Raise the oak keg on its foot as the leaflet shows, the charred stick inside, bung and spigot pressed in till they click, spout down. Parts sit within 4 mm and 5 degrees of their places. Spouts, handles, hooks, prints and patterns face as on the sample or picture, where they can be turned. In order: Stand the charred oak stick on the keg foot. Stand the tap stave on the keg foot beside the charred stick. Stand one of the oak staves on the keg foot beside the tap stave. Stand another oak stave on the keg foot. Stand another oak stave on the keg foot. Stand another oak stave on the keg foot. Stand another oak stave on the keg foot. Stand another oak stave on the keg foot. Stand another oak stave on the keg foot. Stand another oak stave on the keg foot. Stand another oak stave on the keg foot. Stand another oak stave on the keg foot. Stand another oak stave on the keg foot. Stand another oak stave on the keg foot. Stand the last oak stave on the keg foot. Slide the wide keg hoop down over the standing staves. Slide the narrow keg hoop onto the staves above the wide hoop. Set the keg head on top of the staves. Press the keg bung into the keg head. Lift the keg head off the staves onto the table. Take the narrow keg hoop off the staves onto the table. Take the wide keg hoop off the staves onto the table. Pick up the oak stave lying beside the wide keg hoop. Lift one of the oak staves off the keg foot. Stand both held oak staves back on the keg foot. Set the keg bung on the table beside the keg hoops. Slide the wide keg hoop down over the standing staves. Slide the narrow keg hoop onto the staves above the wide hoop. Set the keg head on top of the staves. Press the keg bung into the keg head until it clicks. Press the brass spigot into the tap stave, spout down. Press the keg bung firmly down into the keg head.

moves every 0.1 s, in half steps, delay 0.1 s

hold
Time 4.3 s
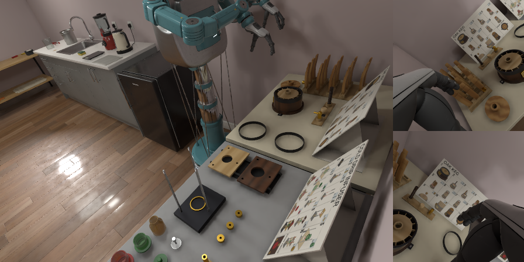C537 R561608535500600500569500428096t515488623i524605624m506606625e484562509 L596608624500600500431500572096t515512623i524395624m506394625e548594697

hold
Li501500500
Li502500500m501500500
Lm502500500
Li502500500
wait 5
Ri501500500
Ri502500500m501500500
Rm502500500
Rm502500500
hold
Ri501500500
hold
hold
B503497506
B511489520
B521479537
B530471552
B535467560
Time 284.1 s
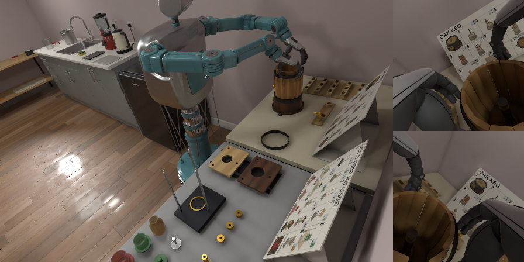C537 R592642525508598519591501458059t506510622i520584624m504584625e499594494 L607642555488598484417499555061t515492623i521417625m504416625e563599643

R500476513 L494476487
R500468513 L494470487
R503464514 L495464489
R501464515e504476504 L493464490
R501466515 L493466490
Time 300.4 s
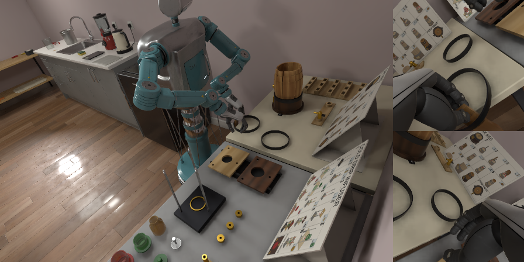C537 R515673470500600500598500481026t515526624i524567625m506567625e433592443 L519691521496600501418496558003t515462624i523445625m507444625e541637596

L500498500499512503500
L500500500501512502500
L500500500500510500500
L500500500498510501500
L500500500498510501500e512490505
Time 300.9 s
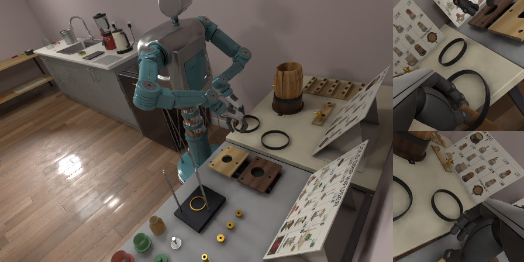C537 R515673470500600500598500481026t515526624i524567625m506567625e433592443 L519691521495600501424496565003t515462624i523445625m507444625e544636598

L501500502499510503500
L500500500499510503500
L500500500500510500500
L500500500500510500500
L500500500499510503500
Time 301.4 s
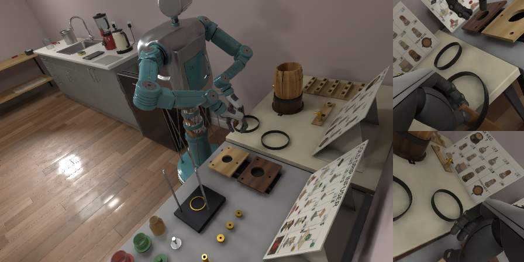C537 R515673471500600500598500481026t515526624i524567625m506567625e433592443 L519691521494600501432495573003t515462624i523445625m507444625e546634600

L500500500499510503500
L500500500498510501500
L500498500500510500500
L500498500500510500500
L501500502498510501500
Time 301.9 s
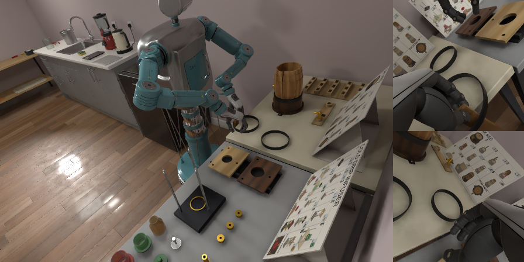C537 R515673471500600500598500481026t515526624i524567625m506567625e433592443 L519691521494600501439495579003t515462624i523445625m507444625e548632601

L501502502499512503500
L500500500501510502500
L500494500500508500500
L500488500
L500482500
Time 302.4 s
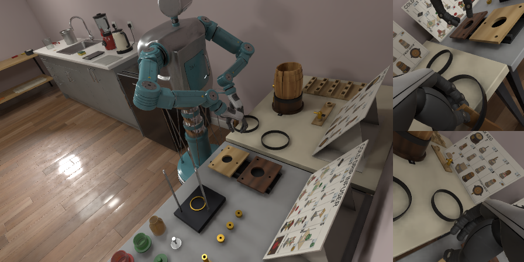C537 R515673470500600500598500481026t515526624i524567625m506567625e433592443 L519690521493600501445495584003t515462624i523445625m507444625e549631603

L502478499
L502476499501502502500e512486496
L500476500e512486496
L500480500500500500500e507490496
L500486500e504494498
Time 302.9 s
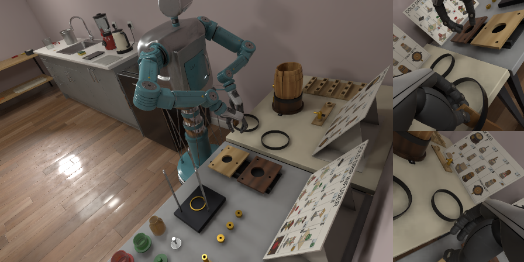C537 R515674470500600500598500481026t515526624i524567625m506567625e433593443 L519684521492600501446495584003t515462624i523445625m507444625e551628602

L500494500
L500498500
hold
hold
L500504500500498500500
L500508500
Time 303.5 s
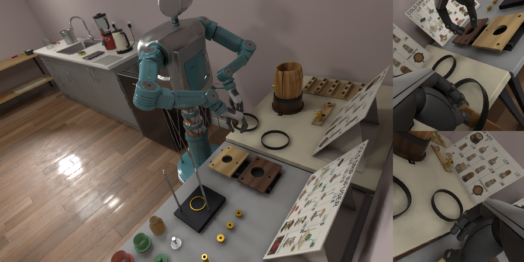C537 R515673471500600500598500481026t515526624i524567625m506567625e433593443 L519683521493600501446495584003t515462624i523445625m507444625e551628602

L500518500500494500500
L500524500499492498500
L500526500499490498500
L500522500499486498500
L500516500498480496500
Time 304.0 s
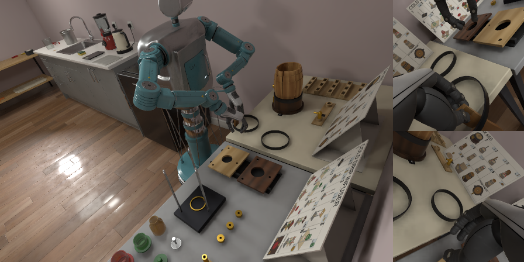C537 R515673471500600500598500481026t515526624i524567625m506567625e433593443 L519689521493600500440496580003t515462624i523445625m507444625e548632602

L502510499499476494500
L503506501500478496500
L500504500499486498500
L500502500499494498500
hold
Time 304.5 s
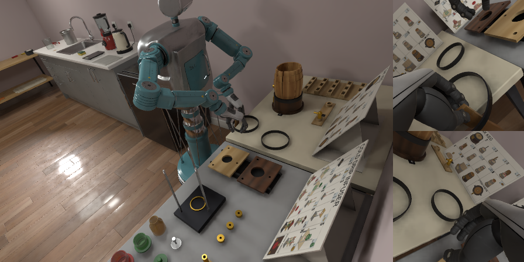C537 R515673471500600500598500481026t515526624i524567625m506567625e433593443 L520691521497600498427499569003t515462624i523445625m507444625e544636600

hold
L500496500
L500490500t510450464i494528484e504490496
L501480502
L500472500
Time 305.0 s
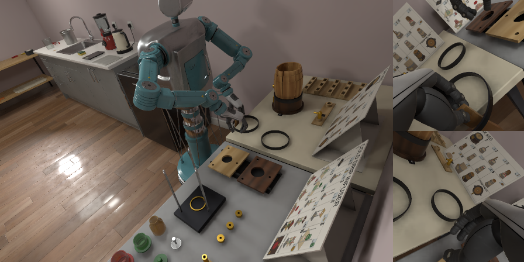C537 R515673471500600500598500481026t515526624i524567625m506567625e433592443 L520690521497600498427499569003t515462624i523445625m507444625e545634600

L500468500
L500466500
L500466500
L502470499
L500478500
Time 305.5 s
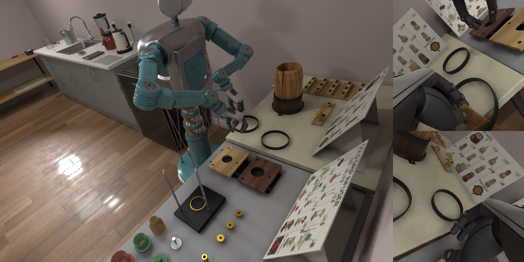C537 R515673471500600500598500481026t515526624i524567625m506567625e433592443 L520681521497600498427499569003t516462624i523445625m506444625e547632599

L500486500
hold
hold
hold
L500490500
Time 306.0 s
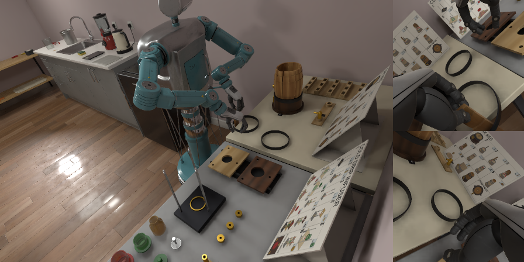C537 R515673471500600500598500481026t515526624i524567625m506567625e433592443 L520679521497600499427499569003t516462624i523445625m506444625e547631598

L500478500e507488492
L500462500e512482488
L500448500e511478486
L500438500
L500436500
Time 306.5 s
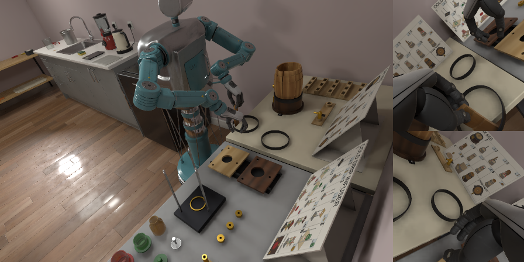C537 R515673470500600500598500481026t515526624i524567625m506567625e433592443 L520668521497600498427499569003t516462624i523445625m506444625e550627596

L500436500
L499438498
L499442498e510470479
L500450500e513462480
L500462500e513464485
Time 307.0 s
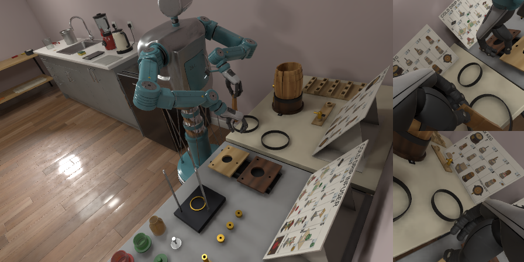C537 R515674471500600500598500481026t515526624i524567625m506567625e433593443 L520652521497600498427499569003t516462624i523445625m506444625e552620591

L500478500e508472489
L500490500e504484496
hold
hold
hold
R504492504500498500500t500503500m500499500 L504500504e506492504
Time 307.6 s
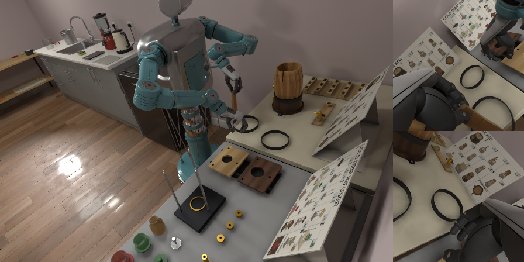C537 R515673471500600500598500481026t515526624i524567625m506567625e433592443 L520649521497600499427499569003t516462624i523445625m506444625e554616590

R510482511t501511497i499496499m500495498 L507500510500504500500e514482511
R519466520500496500500t500504500i500499500m500499500 L512498516500508500500e522474522
R529450528500494500500t501510497i499495499m500495498 L519498524500512500500e522478536
R538434537500492500500t501514495i499493498m500493497 L522498531500516500500e524486553
R544426543500490500500t500495501i500501501m500501501 L528498538500520500500e525488564
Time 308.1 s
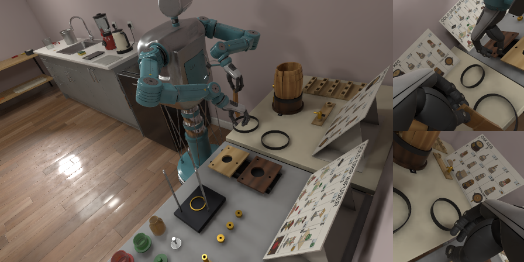C537 R522661478500600500599500486005t516541621i523561624m506560623e439587444 L524649527497600499435499576003t516462624i523445625m506444625e559611598

R545422545500490500500e546454508 L533498544502524499500e526486579
R545422545500490500500e546452513 L537498548502526499500e518494591
R545422545500490500500e546450515 L539498552500526500500
R545428547500490500500 L540500554500526500500
R549436549500490500500 L540498554500528500500
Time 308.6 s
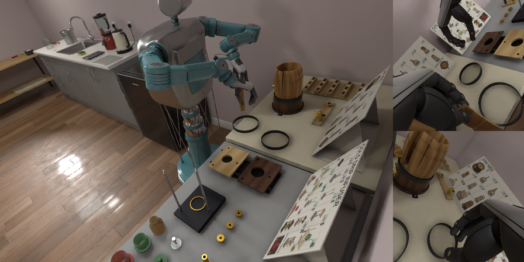C537 R532643488500600500600500495022t515529624i524566626m506565625e451575447 L533648539498600500452499588003t516462624i523445625m506444625e564608622

R553446552500490500500 L540498554500528500500
R558458558500492500500 L540498554500528500500
R561472564501492502500e571480541 L540498554500528500500
R565484568501492502500e576482549 L542498553499528498500
R567490572500492500500 L542498553499528498500
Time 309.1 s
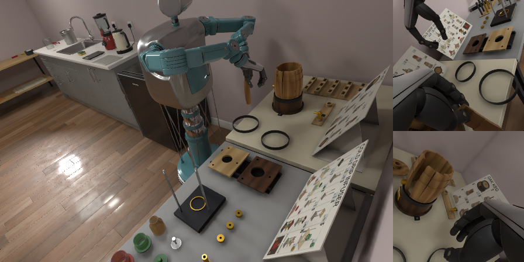C537 R548633504498600500600502503022t515529624i524566626m506565625e469569457 L544648554498600500477500597003t516462624i523445625m506444625e561601647

R568494574500492500500 L540498554502528499500
R568496574501490502500 L540498554502528499500
R570496573501490502500 L540498554500528500500
R567496572500492500500e563508574 L539498552499528498500
R564496571500492500500e555506575 L535498548499526498500
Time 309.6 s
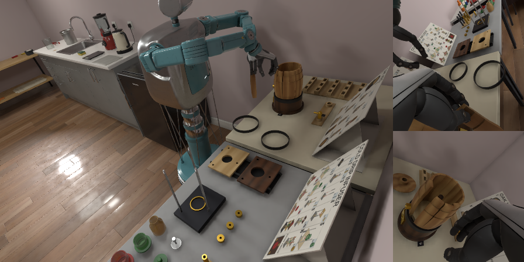C537 R566631524496600500599504511022t515529624i524566626m506565625e488571475 L555647568499600500502500600003t516462624i523445625m506444625e553595663

R562494567500492500500 L529498541500522500500t509450464i493529483m498526483
R555496557500494500500 L525500532500518500500
R543498546500496500500e532530556 L520500526502514499500
R529498531499496498500e520530535 L514500520502510499500
R517498516e512524521 L509500513500508500500
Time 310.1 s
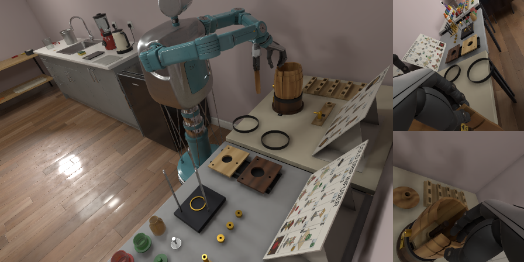C537 R579631538495600500599505516022t515529624i524566626m506565625e498577491 L561647576500600500517500599003t515462624i524445625m506444625e550593668

R510498506e504512509
R502500504500500500500e502502504
hold
hold
R502506499
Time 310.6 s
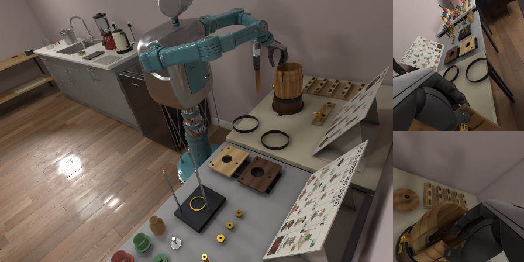C537 R580630539496600499599504517022t515529624i524566626m506565625e499578492 L561647577499600500519500598003t515462624i524445625m506444625e550593668

R502512499e499516498
R500522500501500497500e498528492
R500530500500500496500e497530490
R500534500500500496500e495534489 L500500500
R498532501502500495500e497536490
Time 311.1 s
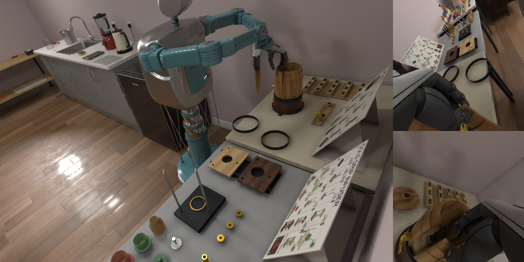C537 R580637539498600500599502517022t515529624i524566626m506565625e499584491 L561647577499600500519500598003t515462624i524445625m506444625e550593668

R498524501e500528496
R500516500
R500508500
R500504500
hold
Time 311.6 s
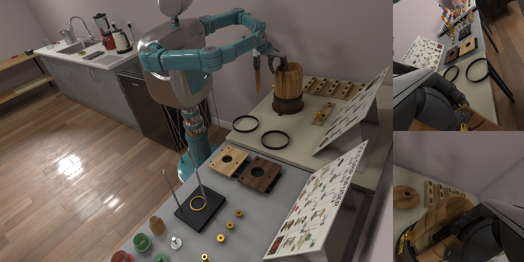C537 R580640539500600500599500517022t515529624i524566626m506565625e498588490 L561647577500600500519500598003t515462624i524445625m506444625e550593668

hold
Rt500503500i500496500m500497500
Rt500505500i500494500m500495500
Rt500505500i500494500m500495500
Rt500504500i500494500m500495500
Rt500504500i500494500m500495500
Rt500504500i500494500m500495500
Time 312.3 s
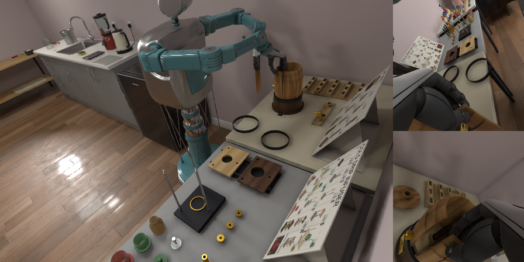C537 R580640539500600500599500517010t515534624i524559626m506559626e498588490 L561647577500600500519500598003t515462624i524445625m506444625e550593668

Rt500504500i500495500m500494500
Rt501510496i499493497m500495497
Rt504532485i496483492m499485491
Rt507548468i494474485m498477484
Rt509551463i493472484m497475483
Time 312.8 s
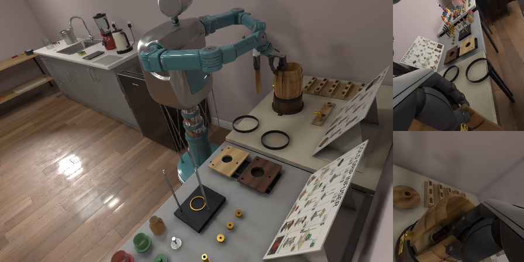C537 R580641539500600500599500517004t516536624i524555626m507555625e498588490 L562647577499600500519500598003t515462624i524445625m506444625e550593668

Rt509551463i493471483m497474483
hold
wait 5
R500496500
R500492500
R500486500
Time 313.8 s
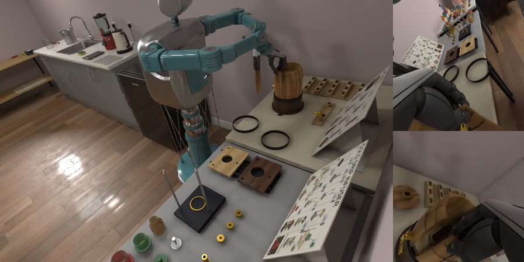C537 R580640539500600500599500517003t515537624i524555626m506555625e498588490 L561647577499600500519500598003t515462624i524445625m506444625e550593668

R501482502
R501478502
R503476501499500503500
R502478499
R500480500
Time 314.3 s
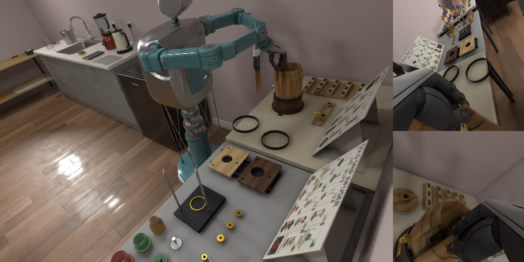C537 R581634539499600500599501517003t515537624i524555626m506555625e498585491 L561647577500600500519500598003t515462624i524445625m506444625e550593668

R501484502
R501490502
Lt509451465i493529482m498526484
hold
hold
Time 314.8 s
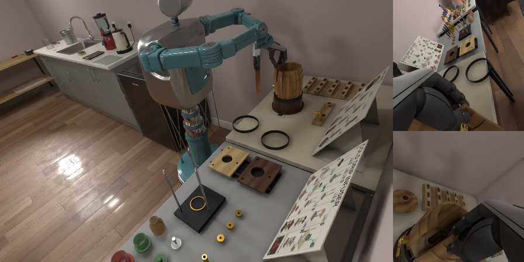C537 R581632539499600500599501517003t515537624i524555626m506555625e499584491 L561647577499600500519500598003t515462624i523445625m506445625e550593668

R496500500
R491498500
R483498497
R476498496501498502500
R471500496
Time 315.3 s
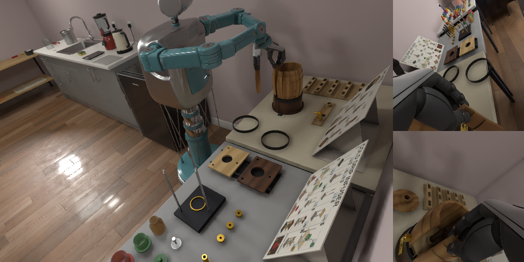C537 R577632539498600500598501517003t515537624i524555626m506555625e497584488 L561647577499600500519500598003t515462624i523445625m506445625e550593668

R468500498
R467500496501498502500 L497500499
R463500494501496502500e486492471 L494500496500502500500
R454504492501492502500 L487500491500504500500
R445508487502486499500 L479500486499506498500
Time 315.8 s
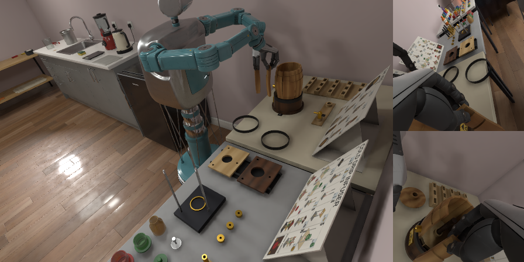C537 R567632538498600501598502521003t515537623i524555626m506555625e493583480 L560647576499600500520500598003t515462624i523445625m506445625e550593668

R432514480502478499500 L470498479499508498500
R421516476500472500500 L463498474498510501500
R417520476499470498500 L457500472498512501500
R417520476499470498500 L454500469498512501500
R416520475500468500500e438508443 L450500467498512501500e520504472
